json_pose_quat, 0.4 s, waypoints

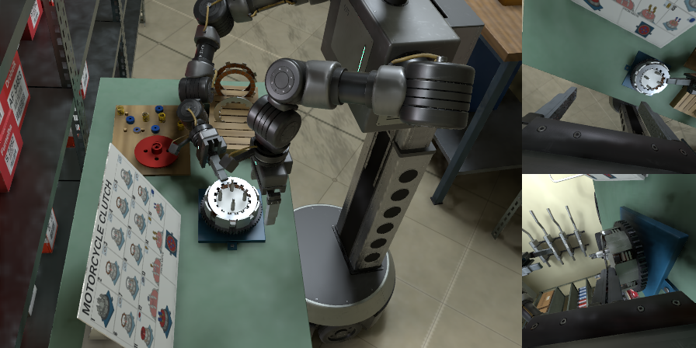R 477 154 87, -22 96 -19, 4 -19 -98, 1. L 448 390 293, 0 0 -100, 0 -100 0, 110. Camera 695 1061 1151, -22 -63 -74, -97 23 9
{"right": {"position": [0.477, 0.154, 0.087], "rotation": [0.630, -0.768, -0.087, 0.074], "gripper": 0.001}, "left": {"position": [0.448, 0.390, 0.293], "rotation": [0.000, 1.000, 0.000, 0.000], "gripper": 0.110}}

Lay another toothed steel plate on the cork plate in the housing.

{"right": {"rotation": [0.630, -0.768, -0.087, 0.073], "gripper": 0.008}, "left": {"position": [0.447, 0.390, 0.293]}}
